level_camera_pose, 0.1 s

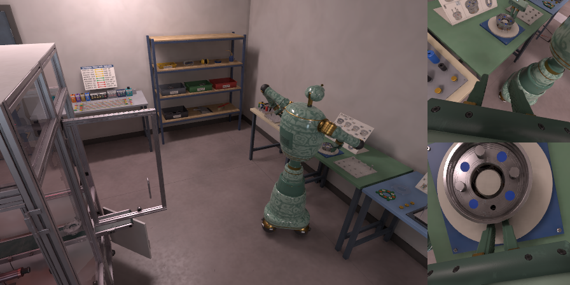R 1187 1314 2178, -12 95 29, 93 1 37, 15. L 765 1119 2535, 62 65 -45, -59 0 -81, 40. Base. Camera 2198, 0 49 87, 100 0 0
R797828794488595529593501537015 L691780884562565455441500419040 B500500500

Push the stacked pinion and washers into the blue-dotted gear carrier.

R797828794484590539593500537015
